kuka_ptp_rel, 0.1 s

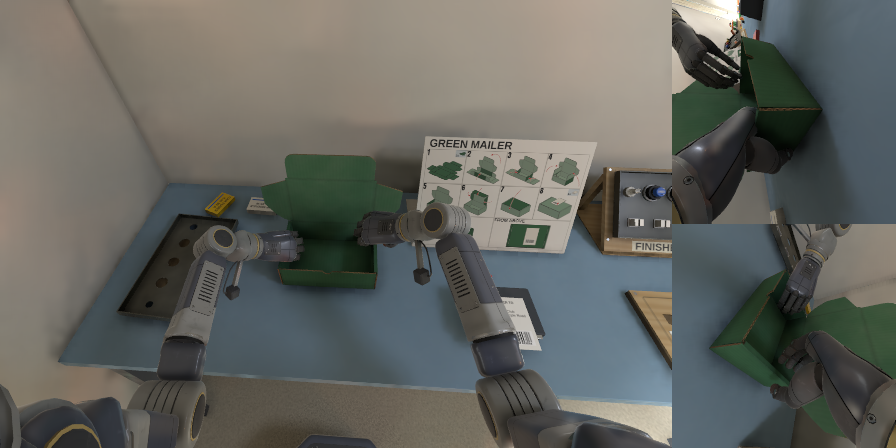R joints 13 31 -28 76 42 -67 -82, 584 -66 894, 47 -4 -88, 9 100 0, 34, tips 15 22 124, 21 71 126, 4 71 125, -12 71 122, -27 73 109. L joints 22 24 -19 66 53 -62 -119, 591 168 821, 61 2 -79, -2 100 0, 3, tips 15 -42 123, 22 -60 124, 4 -60 125, -13 -61 121, -27 -61 109. Torso joints 645. Base. Camera 109 4 1503, 65 4 -75, 6 -100 0

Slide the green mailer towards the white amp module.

R: PTP_REL {A1 -0.41, A2 1.22, A3 0.71, A4 0.95, A5 -0.70, A6 -2.35, A7 5.15}
R: GRIP(34.0)
L: GRIP(0.0)
